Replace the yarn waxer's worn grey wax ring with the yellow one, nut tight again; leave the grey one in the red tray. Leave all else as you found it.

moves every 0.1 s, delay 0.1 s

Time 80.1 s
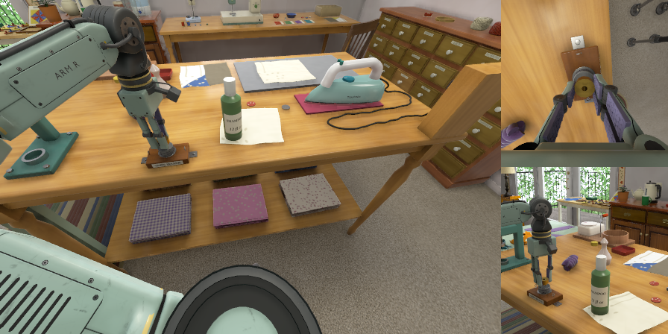C548 R438584353500600500520500402030e418539267

R500499500500445500500
R500500500501465500500
R500500500501486500500
hold
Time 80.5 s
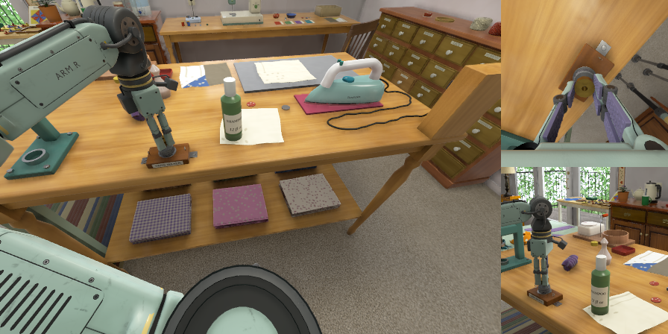C548 R438585353500600500574500432030e418539266

hold
R500496500500507500500
R500493500500515500500
R500489500500529500500
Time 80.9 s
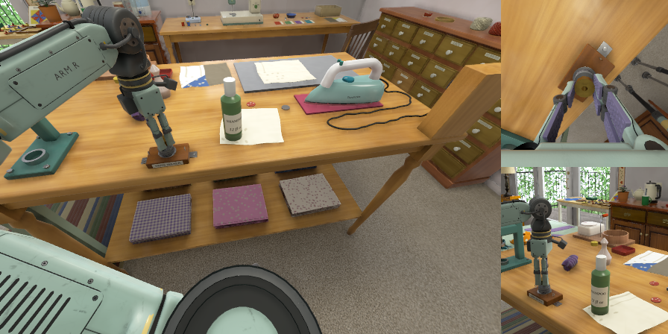C548 R438584353500600500569500428030e418539267

R500486501499542500500e499507507
R500486502499550500500e499508509
R500487504499554500500e499510512
R498493510500556500500e499513516
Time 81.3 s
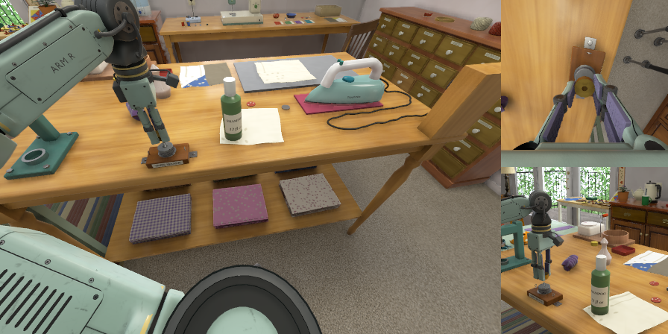C548 R438578353500600500515500401030e417543270

R497498515500556500500e501513520
R496501519500557500500e504506519
R496502519500556500500e506500516
R496502520500557500500e506502518
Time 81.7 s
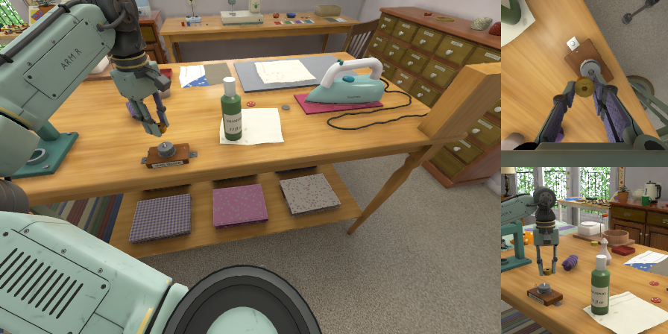C548 R437577359500600500448500415030e418546276

R496502520500557500500e506507520
R496502520500556500500e508500517
R496503520500557500500e508499514
R496503519501557500500e507502516
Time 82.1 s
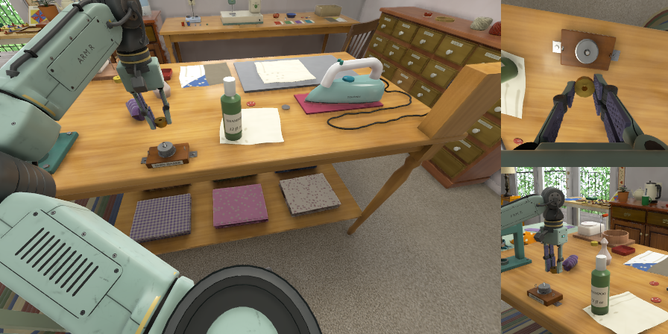C548 R435578368500600499401500489030e421546285

R497507517501556500500e504509515
R497512514500556500500e504504510
R498516511500556500500e502503506
R499520507500555500500e499508503
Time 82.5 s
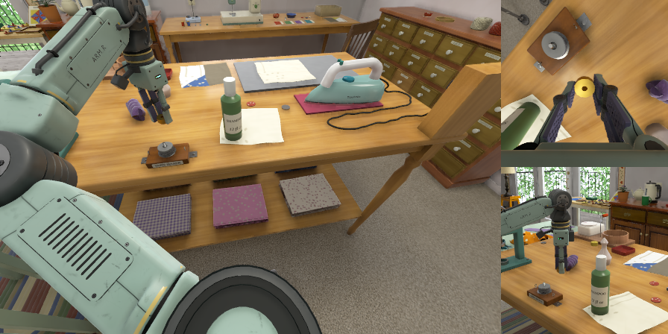C548 R433582375500600499424501565030e423549290

R499525504500554500500e495516501
R499527502500551500500e494515498
R500526500500546500500e495507495
R500520499500534500500e496504494
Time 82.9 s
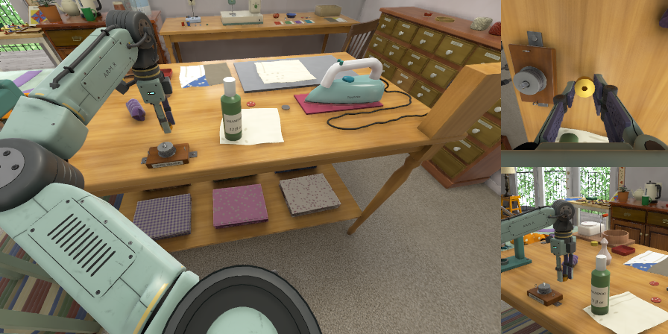C548 R433592376500600499489501599030e421554290

R500514499500522499500e497505497
R500509500500510499500
R500507500
hold
